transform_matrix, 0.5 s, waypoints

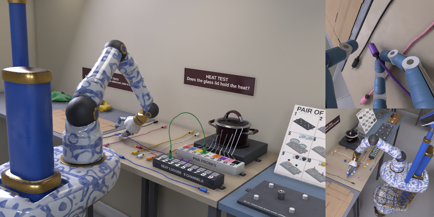R 533 182 28, 13 75 -65, -12 -63 -76, 27, tips 0 -47 147, 8 4 147, -7 4 147. Base. Camera -822 -814 590, 84 48 -24, 50 -87 4
matrix: 0.984 -0.119 0.129 0.533 -0.175 -0.635 0.753 0.182 -0.007 -0.764 -0.645 0.028; gripper: 0.027; thumb: 0.000 -0.047 0.147; index: 0.008 0.004 0.147; middle: -0.007 0.004 0.147
base: 0.000 0.000 0.000

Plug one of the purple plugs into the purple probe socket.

matrix: 0.984 -0.107 0.139 0.534 -0.176 -0.584 0.792 0.181 -0.004 -0.804 -0.594 0.030; gripper: 0.026; thumb: 0.000 -0.046 0.146; index: 0.007 0.004 0.146; middle: -0.006 0.004 0.146
